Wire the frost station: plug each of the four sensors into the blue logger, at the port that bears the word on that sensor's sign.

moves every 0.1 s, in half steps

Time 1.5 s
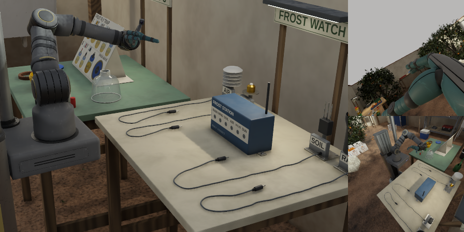C522 R476588644578497438441466427081t513490603i518589604m503590605e387581657

R502500498
Rm500499500
Ri498500500m500484499
Ri496500500m500463488
Ri496500500m501452468
Ri497500500m502463463
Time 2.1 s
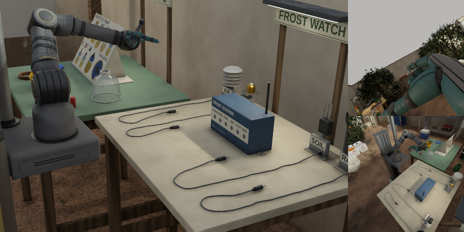C522 R476588644578497438441466427066t513490603i514589604m504546586e387581657

Rm502482471
Rm501495487
Rm500498494
Rm500500496
R502498498
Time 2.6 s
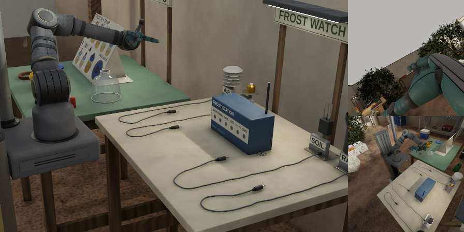C522 R476588644578497438441466427061t513489603i513589604m505536564e387581657

R502492498504496502500
R500482498510490503500
R500470496518482505500
R501462492525474508500
R507462485531468514500
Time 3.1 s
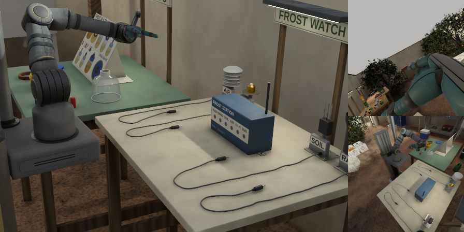C522 R476584643584505446449472418061t513489603i513589604m505537563e384576652

R517472483536462522500e488416395
R529490482538458529500e507412377
R541518487539454537500e531414367
R552552496535450546500e555426370
R557588512530448554500e580440380
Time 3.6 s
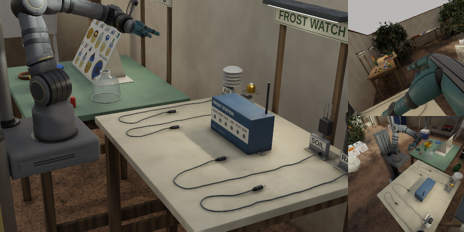C522 R482586642591535479482488402061t513489603i513589604m505537563e386559629

R554622530524448558500e603454398
R541650545516448561500e619470421
R524668556510450561500e623486447
R504672560502454558500e618500471
R488664557498458552500e604510493
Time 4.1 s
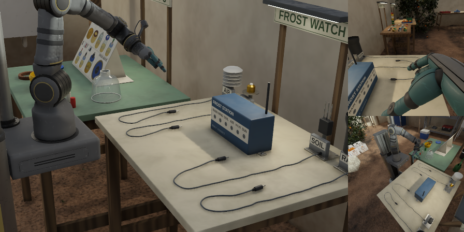C522 R488617652571570511518497402061t513489603i513589604m505537563e409553613

R477644550495464544500e586516504
R475616538496472534500e565516509
R478580526496480524500e543512509
R487544513
hold
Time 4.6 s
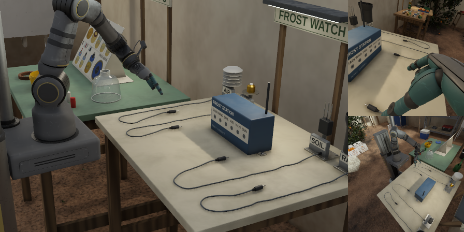C522 R483637659553582519534499406061t513489603i513589604m505537563e422556614

hold
hold
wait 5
R506514502t500504501i500497501
R510532503500500502500t500508501i499492500
R518556505t500511497i499489497
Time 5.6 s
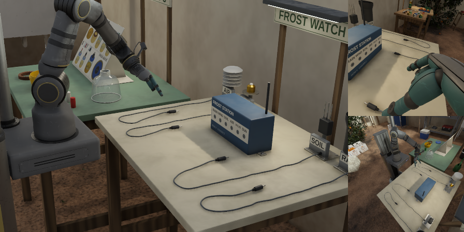C522 R483639659552583519535500406056t513493604i513585605m505537563e424557615

R523574508t500513491i500488491
R529594510t500512487i500488487
R533604512502500500500t500510489i501490490
R533602512t501511493i501490494
R531592510t501510497i501490498
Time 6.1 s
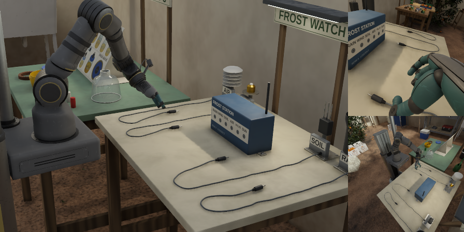C522 R489657661552583519535500406028t513511592i513566592m505537563e440566620

R525572508t500506499i500495500
R518554505t500503500i500495500
R510532503t500501500
hold
Rt500502500i500499500
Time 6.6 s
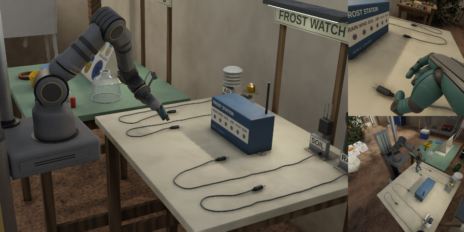C522 R492667663552583520535500406018t514518591i514559592m505537563e447573625

Rt500501499i500498499
Rt500505498i501494498m500500498
Rt500501500i500499500m500500499
R506504502500500502500t500504499i500497499m500500499
R514516505t500500501i499503501m500500501
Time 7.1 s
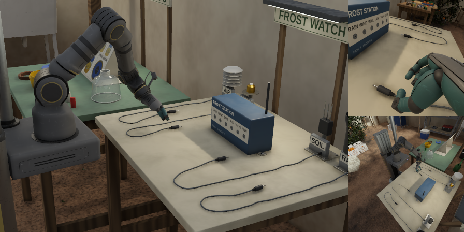C522 R492667663552583520535500406013t514521590i515556591m505537561e447573625

R525530508498498504500
R533542512498498504500
R533548512498498506500
R529546510
R521540507
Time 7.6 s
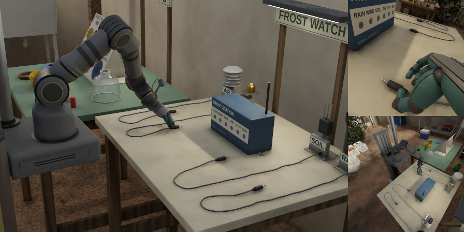C522 R498676665549585519535501407014t514521590i514558591m505537562e452580627

R512530505
R508520501
hold
hold
R500500500
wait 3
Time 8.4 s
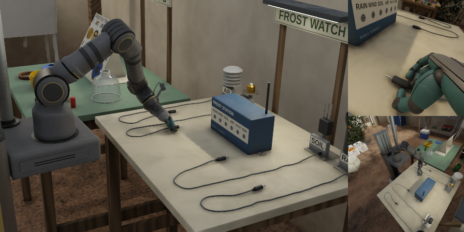C522 R499679666549585519536501407014t514521590i514558591m505537562e454583629

Rt500503500i500497500
R502500500t501505500i501495500
hold
Ri501495500
Ri500495500
R500500498t500501500i500495500
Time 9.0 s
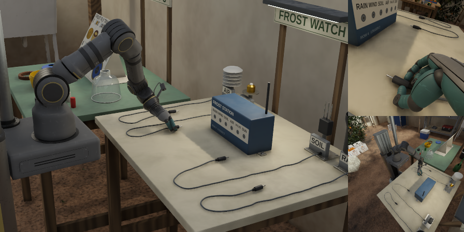C522 R499680666549585519536501407006t515526591i515552592m505537562e454583629

Rt500502500i500495500
Rt500501500i500497500
R500494500t500500499i500498499
R502486500t500503498i501497498m500500497
R504472496t500505497i501495497e495484484
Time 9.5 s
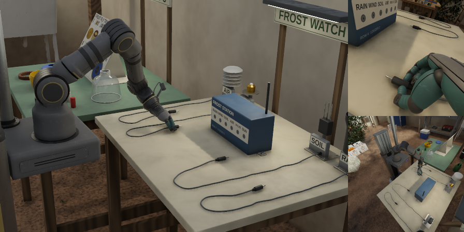C522 R499679666549585519536501407004t515526590i515548592m505537562e454583629

R509456485e490472475
R520444465502500502500t501507498i501494497m500500497e485458455
R534440443506498504500
R550442416511498507500m500500497
R565450397515496509500m500500497
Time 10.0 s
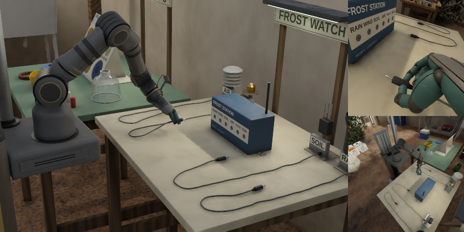C522 R504669658547585522536504407002t515528590i515548591m505537557e451575620

R574460382517496511500i501494497
R579470376519496511500
R581480376519496511500m500500498
R585486378519496509500
R590494379519496509500
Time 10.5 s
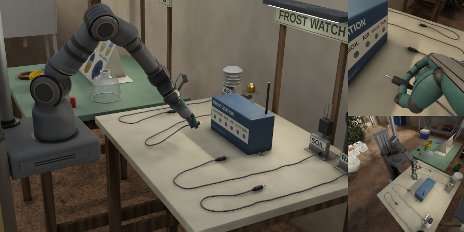C522 R519663635540585534538518409002t515528590i515548591m505537554e445567604

R594500383519496509500m500501499e515522425
R599506393517496509500
R602512407515496507500
R598516435510498505500
R589518462
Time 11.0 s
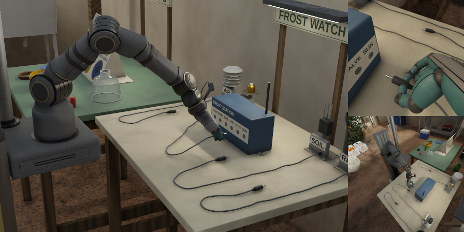C522 R538665615534583544539531413003t515528590i515548591m505538553e450575590

R571514487
R552512500
R530506506
hold
hold
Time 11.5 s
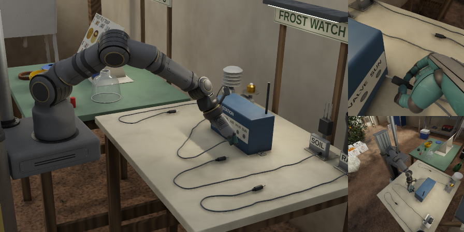C522 R548667614534583545538532413003t515528590i515548591m505538553e456583589

hold
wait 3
R498500502
hold
hold
hold
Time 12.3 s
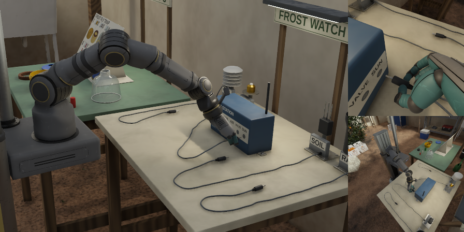C522 R548667614534583545538531413003t515528590i515548591m505538553e456583590

hold
R504496502498496502500
R508494503
R510494505498496502500
R513496507
R515498509
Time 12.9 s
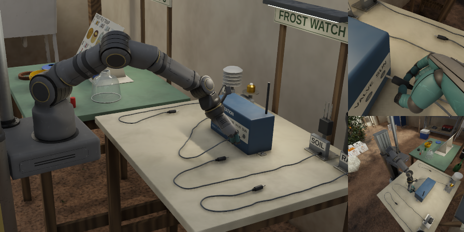C522 R549666615532583545540531414003t515528590i515548591m505538553e457584590

R515500509
R511500507
hold
hold
hold
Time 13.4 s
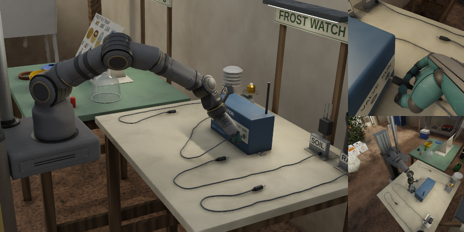C522 R551666616532583545540531414003t514528590i515548591m505538553e458585591

R504500504t502508496i502492496
R508500505t503515492i503486491m500500501
R513500509t503521487i504481486
R515500511
R517500513t504521488i504480486m500500499
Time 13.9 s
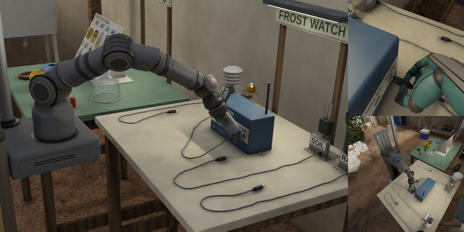C522 R552666617532584545540531414002t514529590i516548591m505538554e459586591

R515500513i505480485
R517498515
R519498517
hold
hold
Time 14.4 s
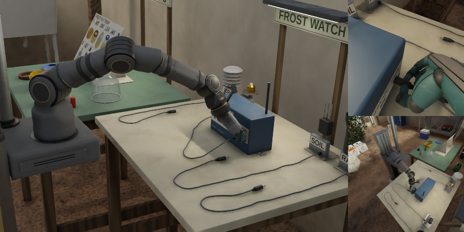C522 R554666618532584545539531413001t513529590i515548592m505538553e460588592

R509500511
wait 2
R504500506
R500500502
R498500498
R496500496
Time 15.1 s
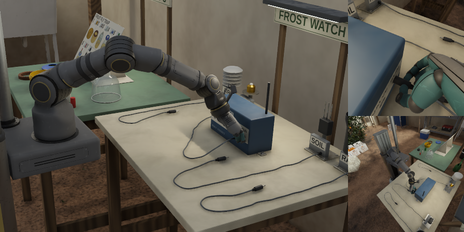C522 R554666618532583545540531414001t514529590i515548591m505538553e460588592

hold
hold
Rt503520486
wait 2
Rt501511494i502489494
R500498498t500500501i500499500
Rt500499500i499501500
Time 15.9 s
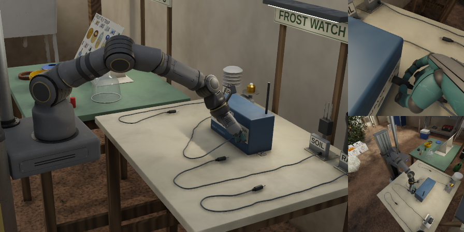C522 R554666617532584545540531414003t514528591i517548592m505538553e460587592

R500494500t500498500i498501499
R498486498t500498499i499502499
R492474495t500498499i500502499
R481458487498500498500t500493501i499509500m500499504
R466446478494500496500t500495501i499508500m500500505
